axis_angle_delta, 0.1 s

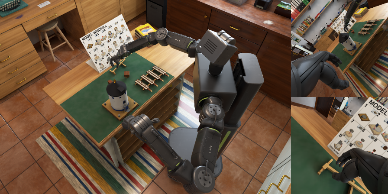R 673 -403 61, 6 13 -99, 89 -46 -1, 24, tips 13 21 105, 20 58 106, 5 58 105, -8 34 56, -18 33 50. L 421 282 342, 1 1 -100, -64 77 0, 50, tips 12 -8 104, 20 -70 105, 5 -71 106, -8 -34 55, -18 -33 50. Base. Camera 291 758 1226, 8 -60 -80, -100 -9 -3

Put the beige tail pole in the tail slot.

right position: 0.2 0.0 0.1; rotation: -0.45 -0.84 -0.30 0.7; gripper: 2.4; thumb: 0.0 0.0 0.0; index: 0.0 0.1 0.0; middle: 0.1 0.0 0.0; ring: 0.0 0.0 0.0; little: 0.0 0.0 0.0
left position: 0.0 0.0 0.0; gripper: 5.0; thumb: 0.0 -0.1 0.0; index: 0.0 0.0 0.0; ring: 0.0 0.0 -0.1; little: 0.0 0.0 0.0
base: 0.0 0.0 0.0
